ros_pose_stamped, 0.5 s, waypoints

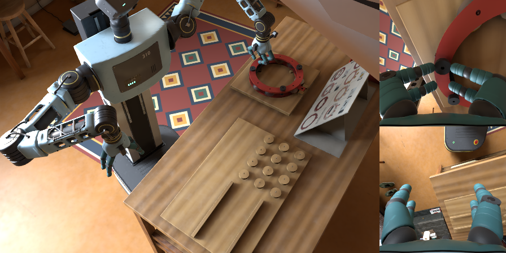R 355 -240 214, 0 0 -100, 0 100 0, 112, tips 19 -66 131, 19 66 131, -19 66 131, -19 -66 131. L 225 555 54, -1 0 -100, 100 -3 -1, 22, tips 19 19 108, 19 -19 109, -19 -17 108, -19 18 107. Base. Camera 1030 -386 1248, -49 32 -81, 62 78 -7
right_pose: {position: {x: 0.3551, y: -0.2405, z: 0.2140}, orientation: {x: 0.000, y: -1.000, z: 0.001, w: 0.001}}
right_gripper: {position: 0.1117}
right_thumb: {thumb_x: 0.0186, thumb_y: -0.0659, thumb_z: 0.1311}
right_index: {index_x: 0.0186, index_y: 0.0657, index_z: 0.1312}
right_middle: {middle_x: -0.0186, middle_y: 0.0657, middle_z: 0.1312}
right_ring: {ring_x: -0.0186, ring_y: -0.0657, ring_z: 0.1312}
left_pose: {position: {x: 0.2250, y: 0.5548, z: 0.0544}, orientation: {x: -0.717, y: -0.697, z: 0.004, w: 0.005}}
left_gripper: {position: 0.0222}
left_thumb: {thumb_x: 0.0185, thumb_y: 0.0190, thumb_z: 0.1080}
left_index: {index_x: 0.0186, index_y: -0.0193, index_z: 0.1087}
left_middle: {middle_x: -0.0186, middle_y: -0.0171, middle_z: 0.1078}
left_ring: {ring_x: -0.0186, ring_y: 0.0182, ring_z: 0.1074}
base: {forward: 0.0000, left: 0.0000, turn_left: 0.000}

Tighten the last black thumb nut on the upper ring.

right_pose: {position: {x: 0.3551, y: -0.2407, z: 0.2140}, orientation: {x: 0.000, y: -1.000, z: 0.000, w: 0.000}}
right_thumb: {thumb_x: 0.0186, thumb_y: -0.0658, thumb_z: 0.1312}
left_pose: {position: {x: 0.2103, y: 0.5620, z: 0.0548}, orientation: {x: -0.945, y: -0.327, z: 0.002, w: 0.005}}
left_gripper: {position: 0.0054}
left_thumb: {thumb_x: 0.0185, thumb_y: 0.0143, thumb_z: 0.1069}
left_index: {index_x: 0.0186, index_y: -0.0116, index_z: 0.1054}
left_middle: {middle_x: -0.0186, middle_y: -0.0121, middle_z: 0.1057}
left_ring: {ring_x: -0.0186, ring_y: 0.0122, ring_z: 0.1055}
base: {forward: -0.0001, left: -0.0001, turn_left: 0.000}
